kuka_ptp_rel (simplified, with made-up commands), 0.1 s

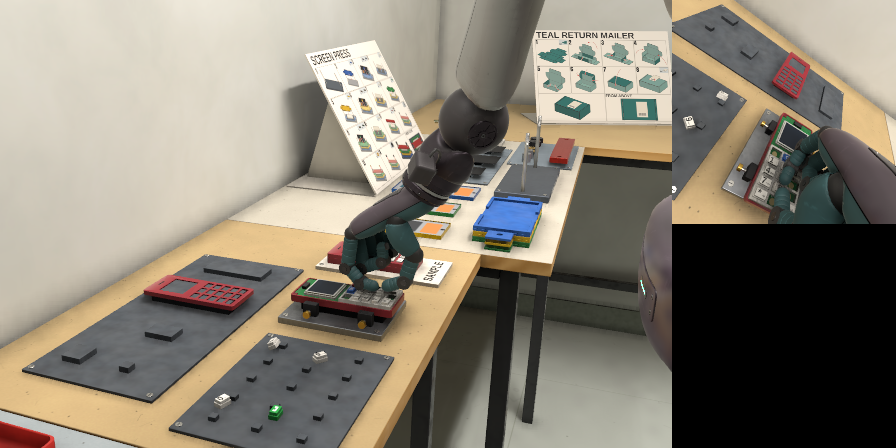R joints 11 35 -8 129 -47 -21 36, 438 -73 31, -9 7 -99, 99 -5 -9, 0, tips 18 34 107, 20 53 108, 6 45 63, -11 42 56, -22 42 51. Torso joints 684. Base. Camera 195 695 385, 35 -88 -31, -93 -37 1

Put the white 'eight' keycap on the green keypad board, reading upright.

PTP_REL {A1 -4.61, A2 0.96, A3 -3.73, A4 1.58, A5 6.38, A6 -3.64, A7 -4.64}
